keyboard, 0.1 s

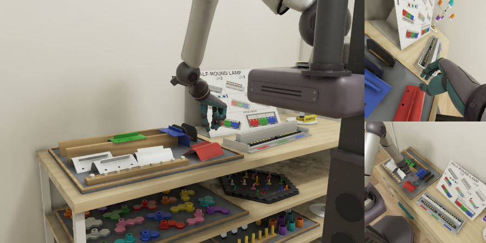R 106 277 1151, 5 100 6, 75 -8 65, 15, tips 15 32 125, 24 61 126, 6 62 125, -10 40 66, -22 38 59. Base. Camera 369, 0 22 98, 100 -1 0

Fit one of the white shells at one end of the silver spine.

> a20 s12 i1 q5 l1
